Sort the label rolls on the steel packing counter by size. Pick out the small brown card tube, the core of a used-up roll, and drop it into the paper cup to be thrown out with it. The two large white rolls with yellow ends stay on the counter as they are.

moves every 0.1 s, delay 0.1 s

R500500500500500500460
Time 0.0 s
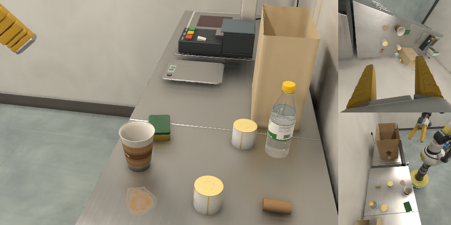C533 R453539371551573545465469589111e309483349

R503502501498498498460
R508506503495496496460
R514511505491493494500
R518514506488491492500
R519515506487489491460
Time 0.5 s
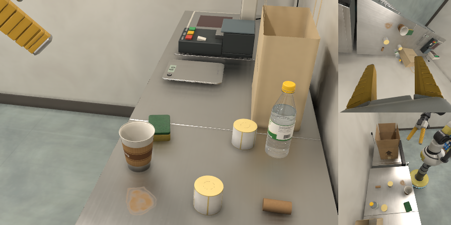C533 R458543373553574542455483587085e314480346

R519515507486489491475
R519515507486489492500
R519515507486489492500
R519516506486489492500
R519515506485489492500
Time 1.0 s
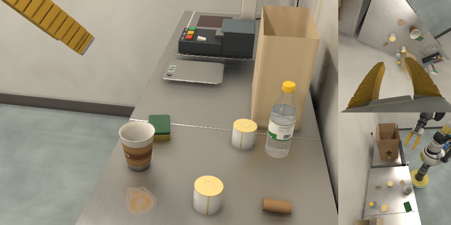C533 R468551376556575534437512577060e325476343

R519515507485488493500
R520515507485488494500
R519516507485488494500
R519516507485488494500
R519516507485488494500
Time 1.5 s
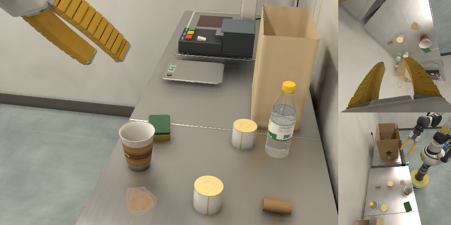C533 R479559380559576526425539554060e340472343

R520517506485488495500
R520517507485488496500
R520516507485488496500
R520517507485488496500
R520517507485488497500
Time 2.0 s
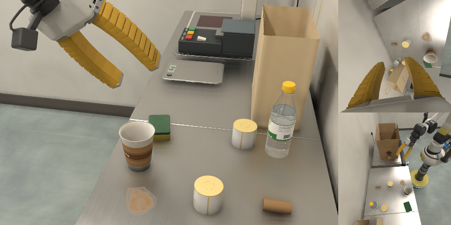C533 R489568384561577518421556524060e356471346

R520518507484488497500
R521518508484488497500
R521518508484487498500
R521519507485487499500
R522520507485487499500
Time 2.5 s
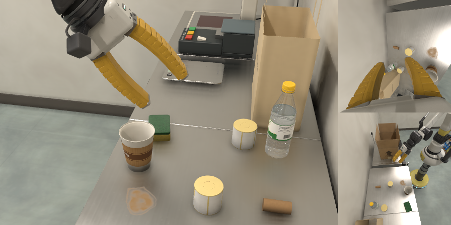C533 R500578388561579510422562488060e373473352

R522520507485488499500
R522520508485488499500
R523521508485487500500
R524522508485487500500
R525523508485487500500
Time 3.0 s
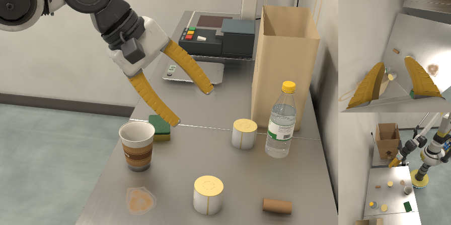C533 R512589392561579503430555454060e390479359

R524523509485487501500
R524524509485487502500
R526526509485486502500
R526527509486486501500
R527529508486486502500
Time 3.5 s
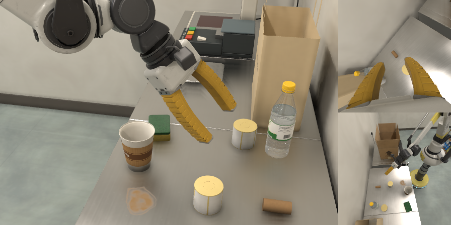C533 R526603396559580496444537426060e407490367

R527529509486487502500
R529532509486486502500
R530534509487486502500
R530537509487486503500
R531541509487485503500
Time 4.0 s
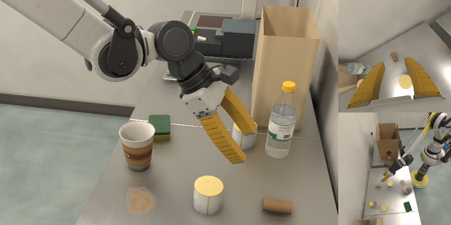C533 R541620401558581490465514408060e424507374

R529542508490487502500
R525541506492489502500
R518535504495493501500
R511527502497496500500
R506519500
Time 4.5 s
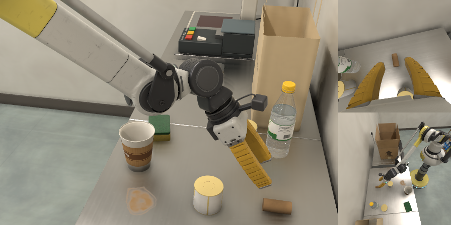C533 R553639404557581489480500402060e435527378

R503511500500499500500
R501504500
R501501500
hold
hold
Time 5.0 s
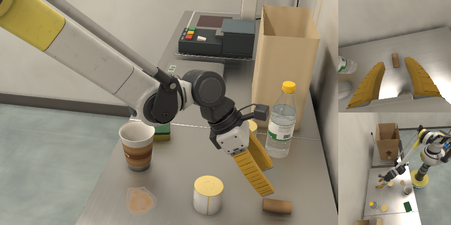C533 R554643404557581489481500402060e436530378

R500502500
R504513499
R508526498
R511532498
R510531498
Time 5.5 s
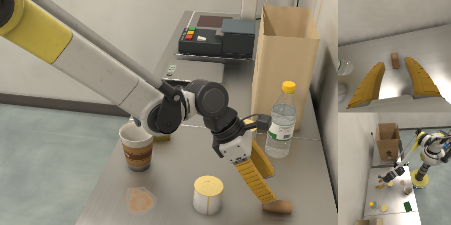C533 R557651403557581489481500402060e439538379

R508525499
R507520499
R505514499
R503510499
hold
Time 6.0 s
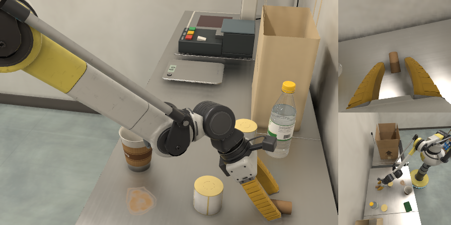C533 R560661403557581489481500402060e441548379

hold
hold
R500500500500501500462
hold
hold
hold
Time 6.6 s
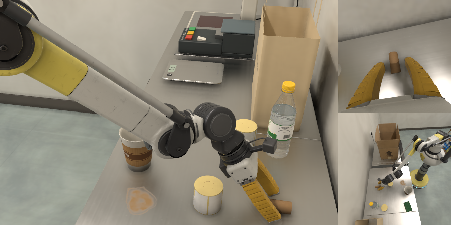C533 R560661403557581489480500402060e441549379

hold
hold
hold
hold
R497495501
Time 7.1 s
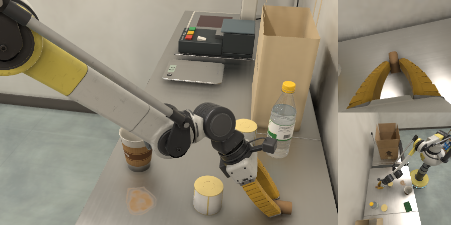C533 R560661403557581489480500402027e441549379

R493484502
R484472506500499500500
R473463511
R464462515500497500500
R459466518500496500500
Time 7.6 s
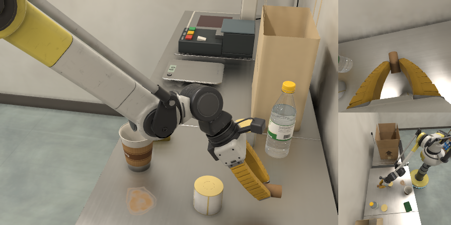C533 R549647407558581490483500401027e435531380

R455470521500494499500
R453474522499493499500
R452478523500492499500
R450482525500491499500
R450485525500490499500
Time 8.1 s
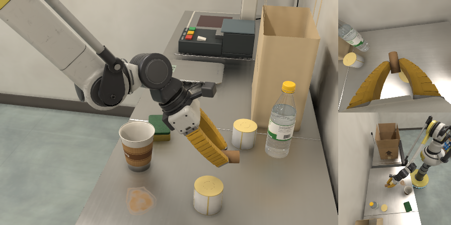C533 R527635417561579497494501400027e425514383

R450488526500490498500
R450490526500490498500
R449492527500490499500
R449495527500490499500
R449498527500491499500
